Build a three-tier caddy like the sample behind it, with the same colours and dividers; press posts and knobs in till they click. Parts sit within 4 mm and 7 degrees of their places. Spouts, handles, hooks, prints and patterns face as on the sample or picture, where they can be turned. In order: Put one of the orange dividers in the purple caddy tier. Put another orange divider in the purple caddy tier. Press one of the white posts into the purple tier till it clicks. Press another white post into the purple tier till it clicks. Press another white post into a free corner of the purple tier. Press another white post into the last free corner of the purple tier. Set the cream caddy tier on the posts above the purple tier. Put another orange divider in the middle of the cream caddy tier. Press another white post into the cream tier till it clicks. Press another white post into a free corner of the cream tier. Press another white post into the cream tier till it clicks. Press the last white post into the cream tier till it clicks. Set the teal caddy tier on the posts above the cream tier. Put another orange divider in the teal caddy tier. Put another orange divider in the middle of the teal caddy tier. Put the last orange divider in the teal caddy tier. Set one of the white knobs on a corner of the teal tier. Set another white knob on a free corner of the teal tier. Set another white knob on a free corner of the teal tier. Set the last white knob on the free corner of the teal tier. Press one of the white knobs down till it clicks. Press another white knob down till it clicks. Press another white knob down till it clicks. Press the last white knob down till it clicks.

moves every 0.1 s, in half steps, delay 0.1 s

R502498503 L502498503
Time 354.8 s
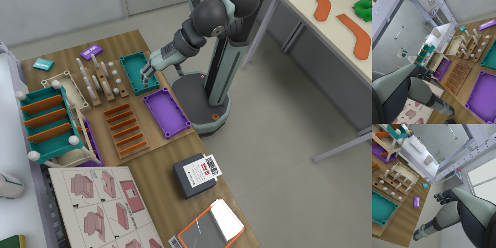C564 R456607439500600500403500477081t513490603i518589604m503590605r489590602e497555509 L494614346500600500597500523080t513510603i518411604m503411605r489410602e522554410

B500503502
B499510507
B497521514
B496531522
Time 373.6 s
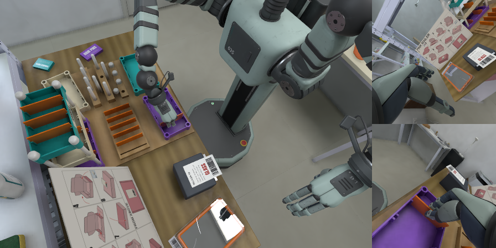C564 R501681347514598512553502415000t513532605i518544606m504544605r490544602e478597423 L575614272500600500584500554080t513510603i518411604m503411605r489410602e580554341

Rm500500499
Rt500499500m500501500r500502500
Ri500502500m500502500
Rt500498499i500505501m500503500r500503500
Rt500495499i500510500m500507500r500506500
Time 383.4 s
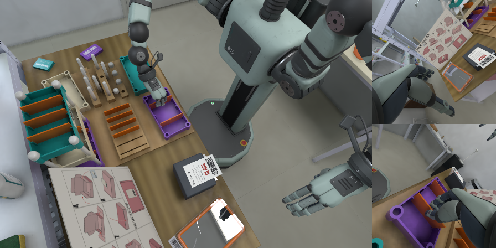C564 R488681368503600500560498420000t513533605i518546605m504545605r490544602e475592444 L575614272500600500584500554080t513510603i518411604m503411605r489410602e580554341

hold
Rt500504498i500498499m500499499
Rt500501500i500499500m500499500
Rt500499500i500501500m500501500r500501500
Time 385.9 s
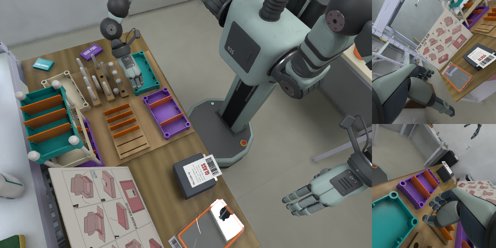C564 R460665382502600500553499415023t513522605i518557605m504558605r490558602e478588458 L575614272500600500584500554080t513510603i518411604m503411605r489410602e580554341

R408472549501508502500
R410472548501508502500
R414474546501508502500
R420476545501506502500
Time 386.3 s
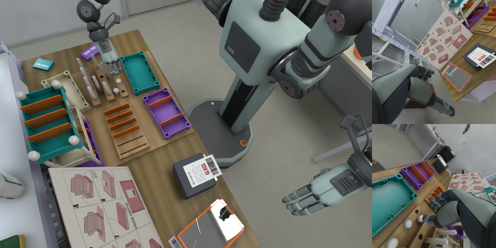C564 R441659392501600500548500412023t513522605i518557605m504558605r490558602e478588458 L575614272500600500584500554080t513510603i518411604m503411605r489410602e580554341

R434482537501504502500
R453494526501504502500
R472508516
R489520509
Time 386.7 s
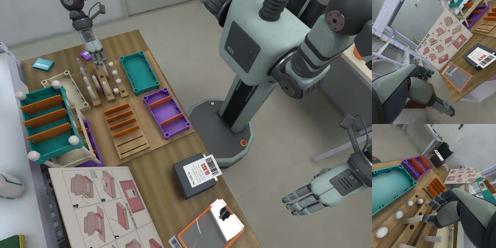C564 R430658398500600500546500411023t513522605i518557605m504558605r490558602e476591455 L575614272500600500584500554080t513510603i518411604m503411605r489410602e580554341

R499520503
R503510501
hold
hold
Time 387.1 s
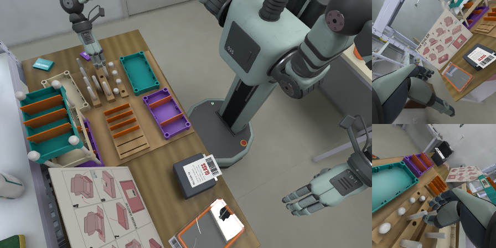C564 R429661398500600500546500411023t513522605i518557605m504558605r490558602e475593455 L575614272500600500584500554080t513510603i518411604m503411605r489410602e580554341

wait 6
R502500499
hold
hold
R503498501
hold
hold
R498508501
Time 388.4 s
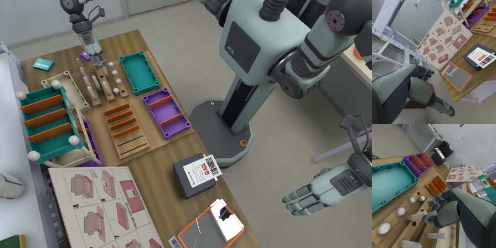C564 R429661398500600501546500411023t513522605i518557605m504558605r490558602e475593455 L575614272500600500584500554080t513510603i518411604m503411605r489410602e580554341

R497520502
R497540502
R498558501t500504500i500498500m500499500r500498500
R501568502t500507500i500495500m500495500r500495500
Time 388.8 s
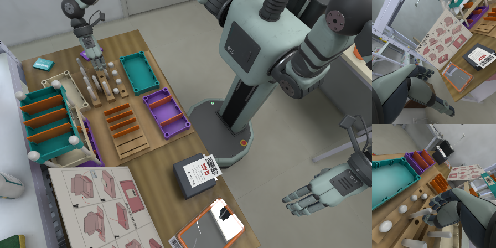C564 R428669398500600501546500411023t513522605i518557605m504558605r490558602e473597454 L575614272500600500584500554080t513510603i518411604m503411605r489410602e580554341

R503566501i500495500r500495500
R503552501t500506500i500494500m500495500r500495500
R503534501t500506500i500494500m500495500r500495500
R503516501t500506500i500494500m500495500r500495500
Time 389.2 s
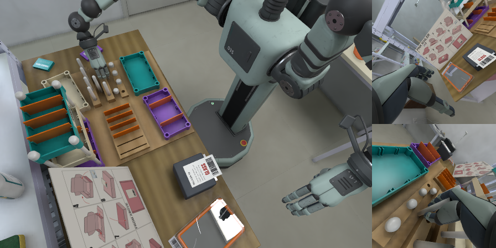C564 R428680398501600501546500411010t513529605i518551606m504552605r490552602e471603453 L575614272500600500584500554080t513510603i518411604m503411605r489410602e580554341

Rt500501499i500499499m500495500r500495500
Ri500500499m500495500r500495500
Rm500495500r500495500
R501488502m500495500r500495500
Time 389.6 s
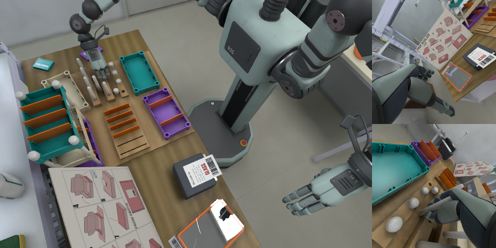C564 R428681398500600500546500411007t512529605i518551605m504546605r490546602e471603453 L575614272500600500584500554080t513510603i518411604m503411605r489410602e580554341

R503474501t501504499i500498500m500500499r500497500
R506452499t501508498i499496499m500500499
R510438494t501506499m500502500
R528444484m500501500
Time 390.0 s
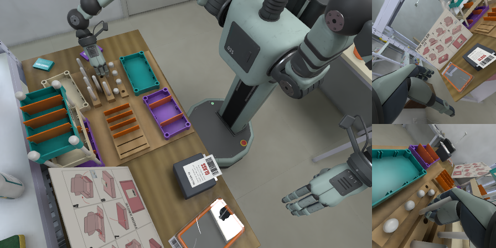C564 R429673398500600500546500411004t512531604i517551606m504544605r490543602e473598454 L575614272500600500584500554080t513510603i518411604m503411605r489410602e580554341

R546462472e512472514
R569478459t501505499i500495499m500499500
R585488448
R594492443t500506498
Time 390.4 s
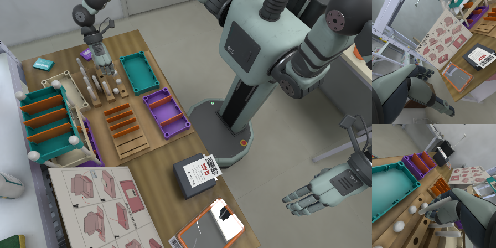C564 R444667388500600501546501411004t512531605i517550606m504544605r490543602e476592457 L575614272500600500584500554080t513510603i518411604m503411605r489410602e580553341

R596492442501500497500t500507498i500494498m500499500r500499500
R596492442
R595494440t502505499
R594494443
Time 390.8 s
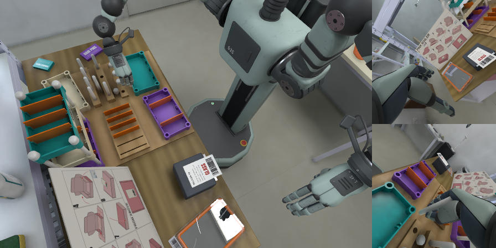C564 R462666377501600501546501411003t511531604i518550606m504544605r490542602e477588455 L575614272500600500584500554080t513510603i518411604m503411605r489410602e580553341

R596492442
R594492443501500497500e501494465
R594492443
R594494443
